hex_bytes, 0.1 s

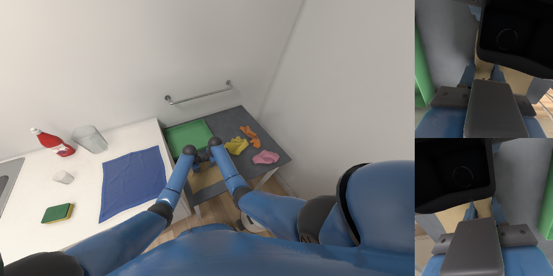R 20 839 438, -10 99 -4, -38 0 93, 34. L -71 840 401, 10 99 4, 38 0 -92, 38. Base. Head -10 52. Camera 1635, 0 79 61, 100 0 0

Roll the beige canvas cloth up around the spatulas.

800800800800800800A838008007FA8027F3802A09800800800800800
